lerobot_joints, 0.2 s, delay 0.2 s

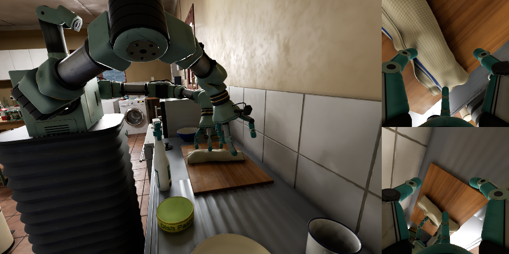R joints 117 40 -127 99 -111 70 46, 594 -265 183, 34 -4 -94, -93 12 -34, 104, tips 0 -60 146, 52 30 147, -52 30 146. L joints 85 9 -96 64 -103 86 -79, 575 -28 78, -8 -26 -96, -27 -92 27, 120, tips 0 68 147, 59 -34 147, -59 -34 147. Torso joints 435. Base. Camera 316 -786 407, 22 94 -27, 97 -24 -7
{"right_j1.pos": 116.8, "right_j2.pos": 39.9, "right_j3.pos": -126.8, "right_j4.pos": 98.8, "right_j5.pos": -110.6, "right_j6.pos": 69.7, "right_j7.pos": 46.0, "right_grip.pos": 73, "right_thumb_x.pos": 0.0, "right_thumb_y.pos": -59.7, "right_thumb_z.pos": 146.5, "right_index_x.pos": 52.4, "right_index_y.pos": 30.3, "right_index_z.pos": 146.7, "right_middle_x.pos": -51.9, "right_middle_y.pos": 29.6, "right_middle_z.pos": 146.3, "left_j1.pos": 85.5, "left_j2.pos": 9.0, "left_j3.pos": -96.1, "left_j4.pos": 63.6, "left_j5.pos": -103.0, "left_j6.pos": 85.5, "left_j7.pos": -79.0, "left_grip.pos": 84, "left_thumb_x.pos": 0.0, "left_thumb_y.pos": 67.9, "left_thumb_z.pos": 146.6, "left_index_x.pos": 58.7, "left_index_y.pos": -33.7, "left_index_z.pos": 146.9, "left_middle_x.pos": -58.9, "left_middle_y.pos": -34.0, "left_middle_z.pos": 146.6, "t1.pos": 435.3, "forward.pos": 0.0, "left.pos": 0.0, "turn_left.pos": 0.0}

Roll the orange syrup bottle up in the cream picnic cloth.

{"right_j1.pos": 116.8, "right_j2.pos": 39.9, "right_j3.pos": -126.8, "right_j4.pos": 98.8, "right_j5.pos": -110.6, "right_j6.pos": 69.6, "right_j7.pos": 46.0, "right_grip.pos": 74, "right_thumb_x.pos": 0.0, "right_thumb_y.pos": -59.7, "right_thumb_z.pos": 146.5, "right_index_x.pos": 52.7, "right_index_y.pos": 30.4, "right_index_z.pos": 146.2, "right_middle_x.pos": -52.0, "right_middle_y.pos": 30.1, "right_middle_z.pos": 146.1, "left_j1.pos": 81.5, "left_j2.pos": 12.6, "left_j3.pos": -93.7, "left_j4.pos": 60.8, "left_j5.pos": -99.6, "left_j6.pos": 83.3, "left_j7.pos": -86.7, "left_grip.pos": 84, "left_thumb_x.pos": 0.0, "left_thumb_y.pos": 68.3, "left_thumb_z.pos": 146.6, "left_index_x.pos": 59.1, "left_index_y.pos": -33.8, "left_index_z.pos": 146.9, "left_middle_x.pos": -59.0, "left_middle_y.pos": -34.4, "left_middle_z.pos": 147.0, "t1.pos": 435.3, "forward.pos": -0.1, "left.pos": -0.1, "turn_left.pos": 0.0}
